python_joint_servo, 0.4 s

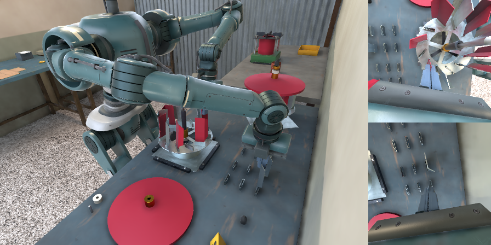R joints 92 14 -114 55 -63 66 -57, 594 -84 118, -1 21 -98, 100 0 -1, 0. L joints 104 34 -111 124 -88 60 -17, 340 54 165, 0 -22 -98, -97 25 -5, 0. Torso joints 407. Base. Camera 663 -596 561, -46 72 -52, 86 51 -6
right.servo_j([1.610, 0.249, -1.986, 0.952, -1.103, 1.151, -0.987])
right.gripper.move(0.000)
left.servo_j([1.807, 0.588, -1.944, 2.171, -1.529, 1.039, -0.298])
left.gripper.move(0.000)
torso.move(0.407)
base.move(0.000, 0.000, 0.000)

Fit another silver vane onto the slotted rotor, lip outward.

right.servo_j([1.698, 0.332, -1.990, 1.166, -1.123, 1.175, -1.036])
left.servo_j([1.785, 0.546, -1.922, 2.099, -1.475, 1.050, -0.549])
left.gripper.move(0.013)
